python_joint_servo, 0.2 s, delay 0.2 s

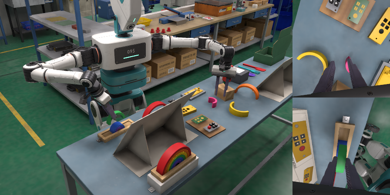R joints 98 74 -94 117 -66 80 -58, 368 -242 122, -7 40 -91, -99 -17 0, 24. L joints 87 61 -78 85 88 -99 -26, 496 401 116, 0 0 -100, -77 -64 0, 36. Torso joints 307. Base. Camera 1403 -676 865, -74 46 -50, 53 85 0
right.servo_j([1.716, 1.296, -1.642, 2.043, -1.151, 1.388, -1.019])
right.gripper.move(0.024)
left.servo_j([1.520, 1.067, -1.361, 1.488, 1.536, -1.732, -0.460])
left.gripper.move(0.036)
torso.move(0.307)
base.move(0.000, 0.000, 0.000)

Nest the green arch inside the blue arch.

right.servo_j([1.669, 1.288, -1.662, 2.051, -1.190, 1.333, -1.022])
right.gripper.move(0.017)
